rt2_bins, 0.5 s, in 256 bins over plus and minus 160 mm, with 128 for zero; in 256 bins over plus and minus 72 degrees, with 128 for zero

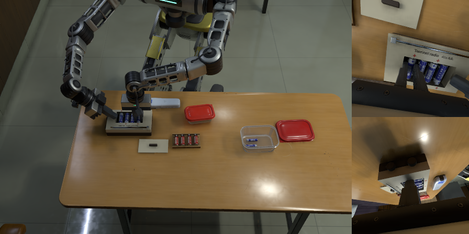R 535 -72 578, -23 61 -76, -94 -35 -1, 0. L 497 19 560, 0 0 -100, 35 -94 0, 13. Base. Camera 1350 531 1755, -59 -24 -77, -36 93 -1

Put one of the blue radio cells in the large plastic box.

0 128 128 128 128 128 128 254 127 128 137 128 128 128 255 128 128 128
